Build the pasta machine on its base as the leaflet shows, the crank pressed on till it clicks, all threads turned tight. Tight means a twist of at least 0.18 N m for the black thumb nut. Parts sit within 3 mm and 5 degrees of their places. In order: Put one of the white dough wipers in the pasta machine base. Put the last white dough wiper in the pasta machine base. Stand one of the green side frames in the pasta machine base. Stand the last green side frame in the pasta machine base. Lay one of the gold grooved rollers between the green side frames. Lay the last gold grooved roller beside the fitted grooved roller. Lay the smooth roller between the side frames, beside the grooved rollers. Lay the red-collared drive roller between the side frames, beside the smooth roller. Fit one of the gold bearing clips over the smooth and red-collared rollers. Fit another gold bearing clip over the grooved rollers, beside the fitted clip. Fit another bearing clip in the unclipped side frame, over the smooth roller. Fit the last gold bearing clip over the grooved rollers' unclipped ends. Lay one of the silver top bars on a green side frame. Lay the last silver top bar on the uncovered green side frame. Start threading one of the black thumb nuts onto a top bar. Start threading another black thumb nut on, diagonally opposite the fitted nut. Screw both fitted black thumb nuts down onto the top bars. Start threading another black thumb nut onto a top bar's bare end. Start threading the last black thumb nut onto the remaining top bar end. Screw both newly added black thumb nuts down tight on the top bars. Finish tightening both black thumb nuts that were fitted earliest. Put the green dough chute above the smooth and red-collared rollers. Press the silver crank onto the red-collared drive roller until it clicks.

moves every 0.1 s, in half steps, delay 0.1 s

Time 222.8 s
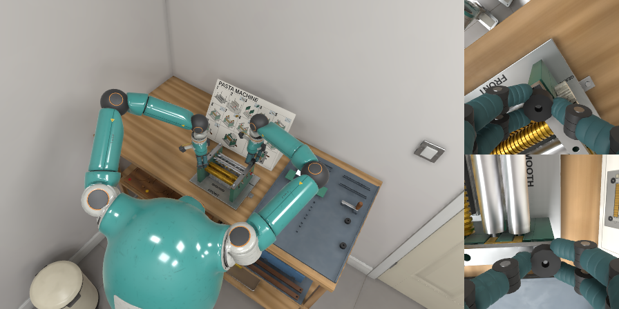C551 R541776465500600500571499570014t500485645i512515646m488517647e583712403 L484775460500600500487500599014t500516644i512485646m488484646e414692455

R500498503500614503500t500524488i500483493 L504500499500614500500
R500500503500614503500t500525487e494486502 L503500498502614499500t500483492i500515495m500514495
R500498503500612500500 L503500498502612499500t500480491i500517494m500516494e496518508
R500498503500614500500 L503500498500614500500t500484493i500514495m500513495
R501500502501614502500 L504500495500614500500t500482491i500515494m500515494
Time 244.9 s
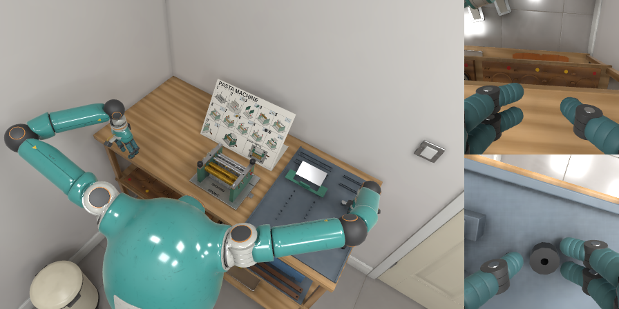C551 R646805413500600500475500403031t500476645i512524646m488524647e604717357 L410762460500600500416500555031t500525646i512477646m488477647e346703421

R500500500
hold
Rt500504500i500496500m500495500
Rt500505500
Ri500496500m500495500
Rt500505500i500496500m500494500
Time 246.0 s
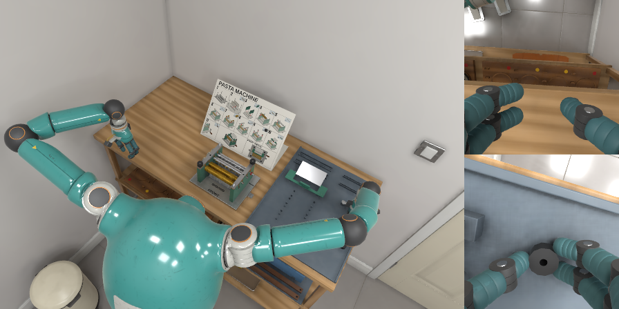C551 R646805413500600500475500403019t500482646i512518647m488516647e604718357 L410762460500600500416500555031t500525646i512477646m488477647e346703421

Rt500522489i500484493m500483493
R498496501t500520490i500485494
R493474508500494500500i500485494m500483493
R483452520500482500500
R459456546500462500500t500514494i500489496m500487495
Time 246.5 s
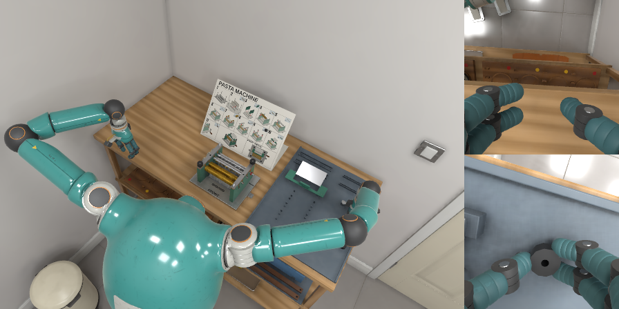C551 R645802414500600500478500402015t500485644i512516646m488516646e604716357 L410762460500600500416500555031t500525646i512477646m488477647e346703421

R437472570500442500500t500513495
R427480583499432498500
R428480584499432498500e490492550
R427482580500432500500e488490554
R423482578498430501500 Le503494498
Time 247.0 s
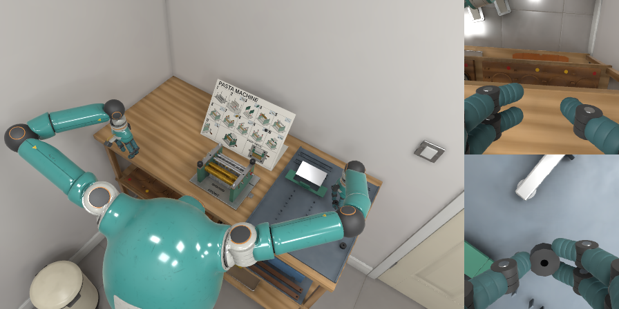C551 R628795433501600500532500405015t500484645i512516646m488515646e602714367 L410762460500600500416500555031t500525646i512477646m488477647e346703421

R422480576500430500500
R419478576500430500500
R416482568500430500500
R415482567500430500500
R413480564500430500500
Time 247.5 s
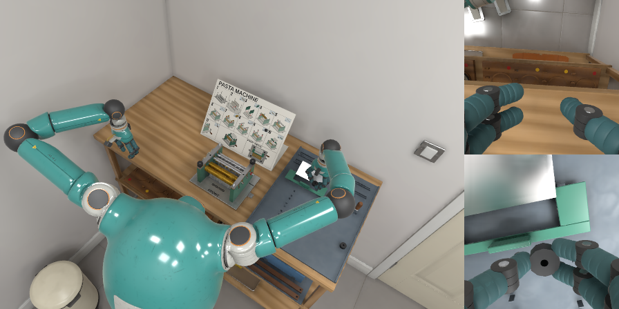C551 R609790451500600500579500439015t500484645i512516646m488515646e598713379 L410762460500600500416500555031t500525646i512477646m488477647e346702421

R411480562500430500500
R409480559501428502500
R408480557501428502500
R406480551500428500500e461492555
R402480549500428500500
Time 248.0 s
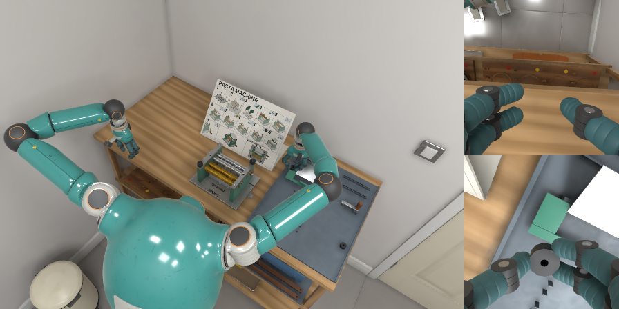C551 R585785467500600500600500501015t500484645i512516646m488515646e591713393 L410762460500600500416500555031t500525646i512477646m488477647e346702421

R401480545500430500500
R400482543500428500500
R399482539502428499500
R399482536502430499500
R397480533500430500500
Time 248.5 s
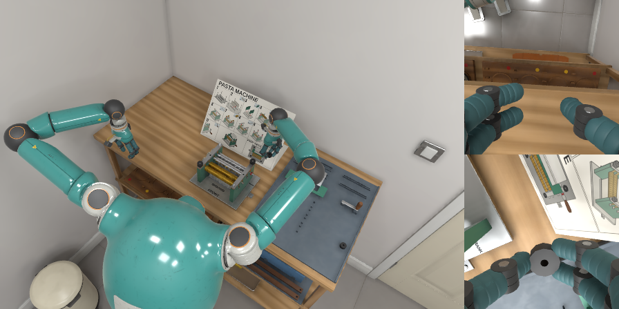C551 R558780479500600500577500563015t500484645i512516646m488515646e578712407 L410762460500600500416500555031t500525646i512477646m488477647e346702421

R396480528500430500500e439494546
R394482525500430500500e436492541
R394482520500432500500
R392482519500432500500
R394482520500434500500
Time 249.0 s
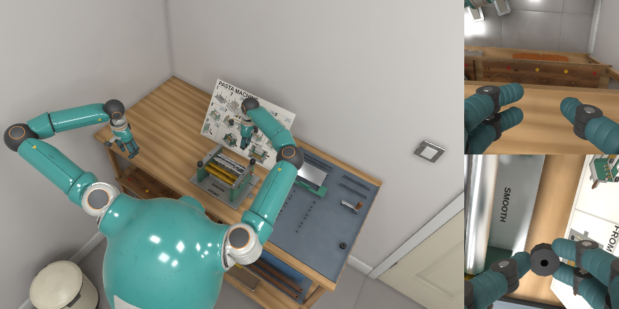C551 R527774487500600500517500598015t500484645i512516646m488515646e558712421 L410762460500600500416500555031t500525646i512477646m488477647e346702421

R408484517500440500500
R424486512500452500500
R458492507500472500500
hold
hold
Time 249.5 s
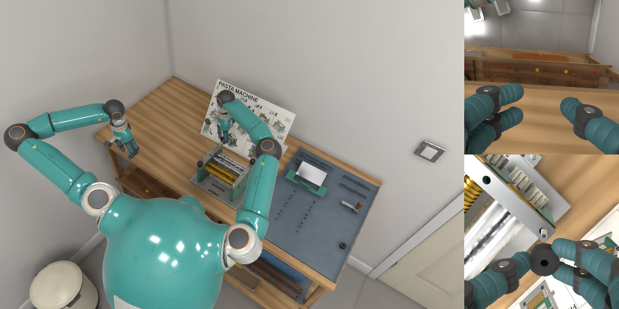C551 R508771490500600499476501597015t500484645i512516646m488515646e546712426 L410762460500600500416500555031t500525646i512477646m488477647e346702421

hold
R489502498501484502500
R479506496500470500500
R482510496502476499500
R492512499500490500500
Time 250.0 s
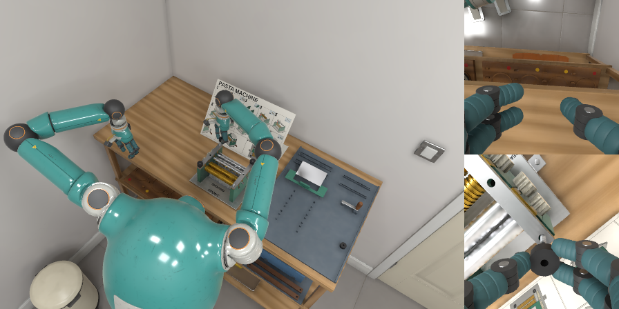C551 R505771490500600500463500593015t500484645i512516646m488515646e545713426 L410762460500600500416500555031t500525646i512477646m488477647e346702421

R500514500500498500500
R502514499
hold
R500504500
hold
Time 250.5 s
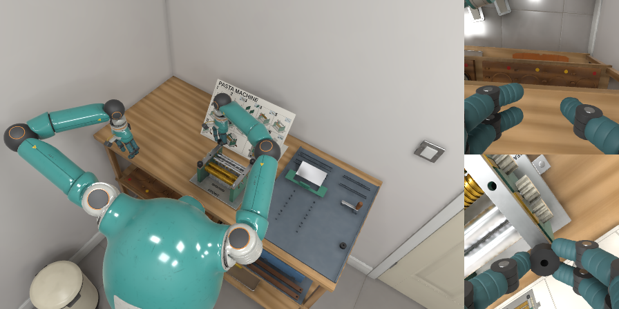C551 R505774490500600500461500592015t500484645i512516646m488515646e545714426 L410762460500600500416500555031t500525646i512477646m488477647e346702421

hold
R501504502
R501506502
R500508500
R500508500500506500500
R500506500500546500500
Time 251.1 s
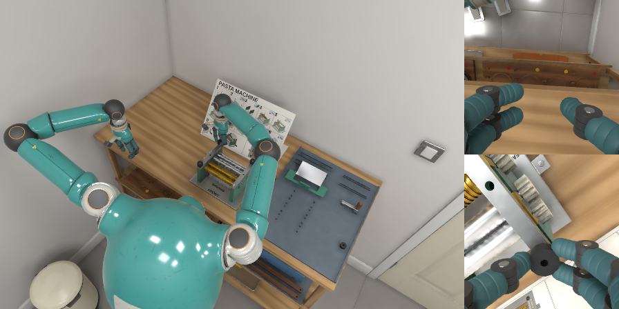C551 R505776490500600500462500592015t500484645i512516646m488515646e545715427 L410762460500600500416500555031t500525646i512477646m488477647e346702421

R498502501500588500500i500490497m500488496
R498502501500608500500t500516493i500489496m500486495e494486499
R497500502501612502500t500518492i500487495m500485494
R497500502501612502500t500520491i500486495m500483494
R497500502500614503500
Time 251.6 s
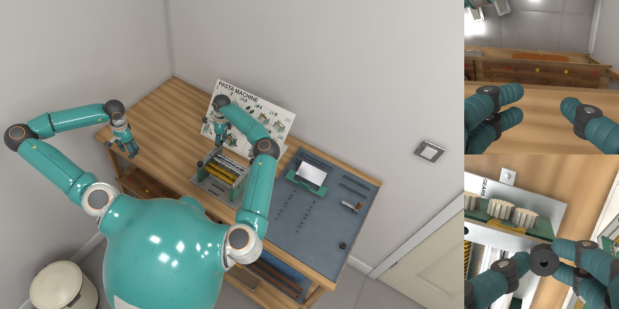C551 R505776490500600500533500595015t500484645i512516646m488515646e545713426 L410762460500600500416500555031t500525646i512477646m488477647e346702421

R497502502498612501500
R497502502500612500500m500483493
R498502504500612500500
R498502504501612502500e489486498
R498502504501612502500
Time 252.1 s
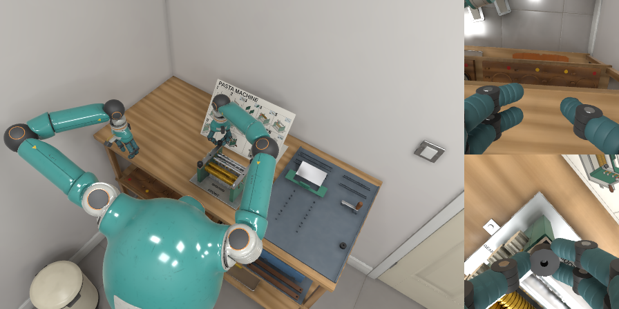C551 R504776490500600500598500520015t500484645i512516646m488515647e543711426 L410762460500600500416500555031t500525646i512477646m488477647e346702421

R498502504500612500500
R499502506498612501500
R499502506501614502500
R501502504501614502500
R501502504501612502500
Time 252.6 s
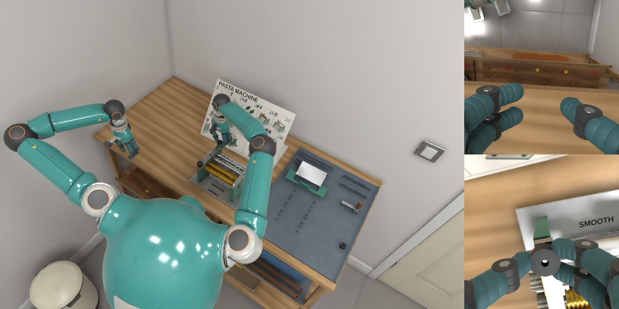C551 R505776491500600500559500419014t500485645i512516646m488516647e540707426 L410762460500600500416500555031t500525646i512477646m488477647e346702421

R501502504500612500500
R501502502500612500500e489482498
R501502502501612502500
R501502502501612502500
R501502502500614500500
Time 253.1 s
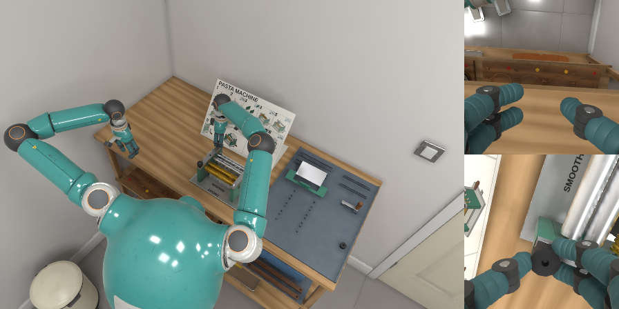C551 R505776491500600500461500408014t500485645i512516646m488516647e539703425 L410762460500600500416500555031t500525646i512477646m488477647e346702421

R501502502500612500500
R500502500501612502500
R500502500501612502500
R500502500500614500500e481482494
R497502500500612500500
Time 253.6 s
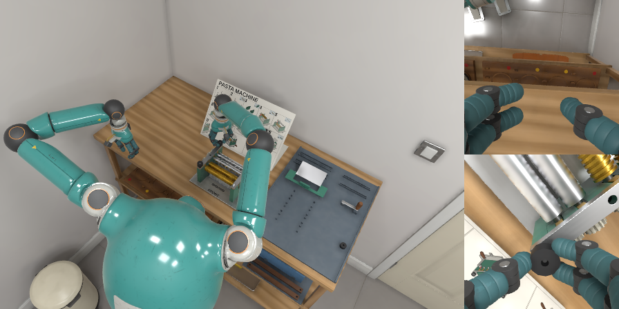C551 R506776490500600500401500487014t500485645i512516646m488515647e536699424 L410762460500600500416500555031t500525646i512477646m488477647e346702421

R497502500500612500500
R497502500498606501500
R498502501500568500500
hold
hold
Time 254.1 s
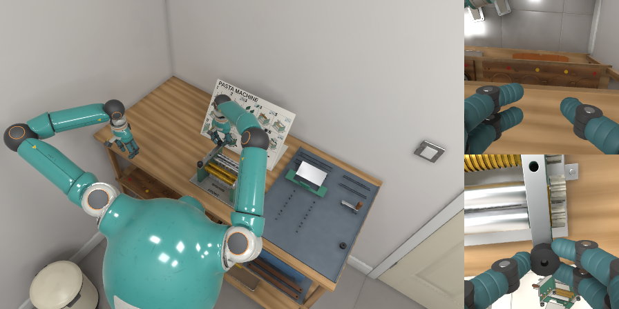C551 R506776490500600500422500563014t500484645i512516646m488515647e532697423 L410762460500600500416500555031t500525646i512477646m488477647e346702421

hold
Rt500510496i500492498m500491497
Rt500499500i500499500m500499500
Rt500499500i500501500m500502500
Rt500498500i500503500m500503500
Rt500498500i500504500m500504500
Rt500495500i500507500m500507500
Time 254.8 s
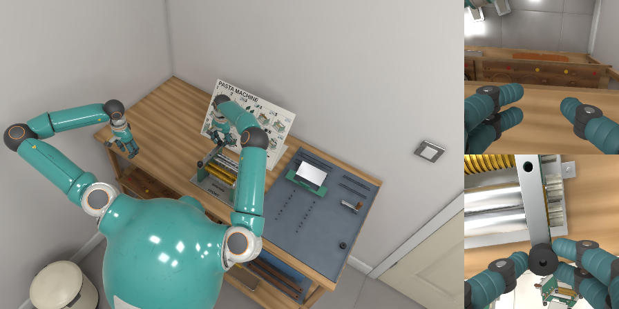C551 R505776490500600500422500563019t500481645i512518646m488517647e532697423 L410762460500600500416500555031t500525646i512477646m488477647e346702421

Rt500495500i500506500
Ri500503500
hold
hold
R500482500
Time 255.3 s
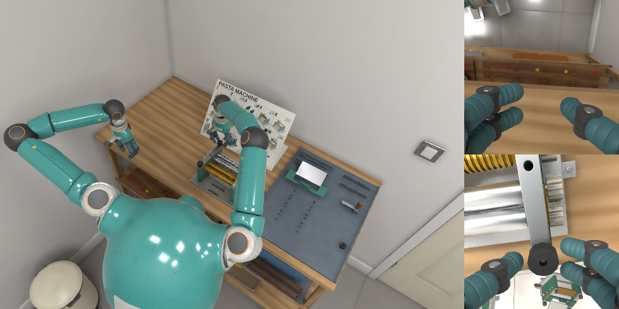C551 R505776490501600500422500563031t500476645i512524646m488524647e532697423 L410762460500600500416500555031t500525646i512477646m488477647e346702421

R500450500
R508426491500496500500
R524422479500488500500
R548444461500478500500
R569486443498468501500
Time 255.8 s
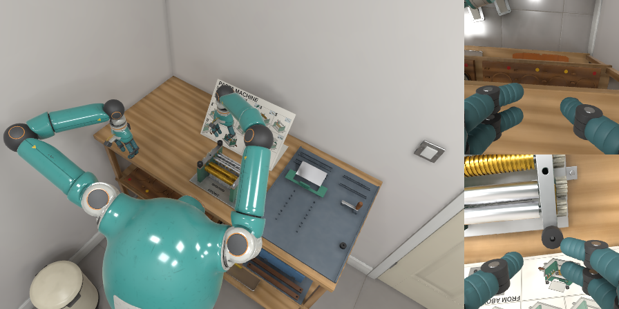C551 R509761487501600501418500558031t500476645i512524646m488524647e535690419 L410762460500600500416500555031t500525646i512477646m488477647e346702421

R582516433498460501500
R585526431500458500500
R585526431500458500500e585482443
R584526432499460498500
R585528431499460498500
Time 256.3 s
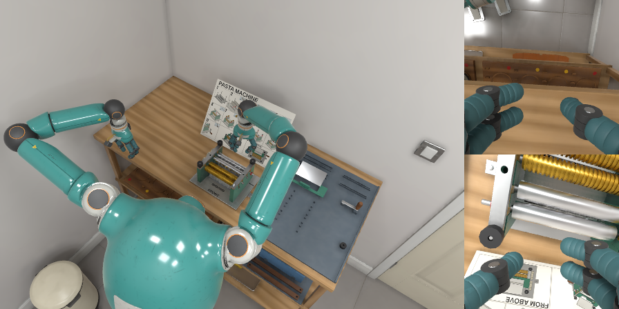C551 R533766467500600501402500521031t500476645i512524646m488524647e561681403 L410762460500600500416500555031t500525646i512477646m488477647e346702421

R584528432499458498500
R585528431499458498500e586524435
R585528431499460498500e585532431
R585528431500460500500
R585528431500458500500e572540423
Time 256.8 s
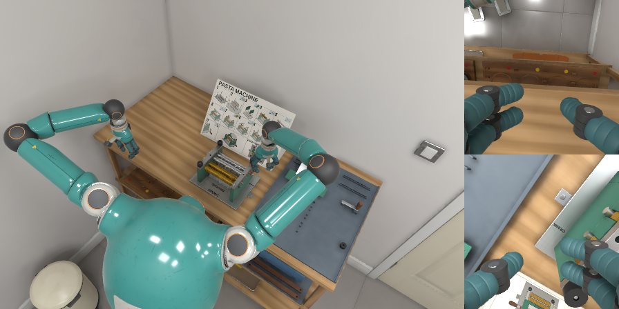C551 R553773450500600501401500487031t500476645i512524646m488524647e580685389 L410762460500600500416500555031t500525646i512477646m488477647e346702421

R585526431499458498500e564542419
R585528431499458498500
R584526432499458498500
R585528431499460498500e541546411
R585528431499460498500
